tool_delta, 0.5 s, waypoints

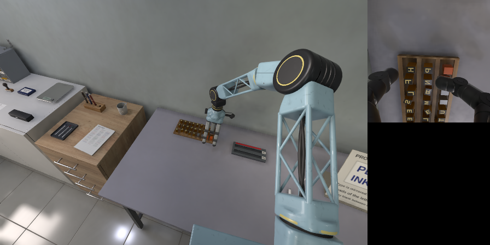R 185 830 733, 0 100 0, -32 0 -95, 62, tips 0 -65 177, 30 122 159, 0 20 160, -30 122 159. Camera 1645, 0 72 69, 100 0 0

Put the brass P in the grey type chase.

R500500500500500500495t500506500i500503497m500500500r500503497
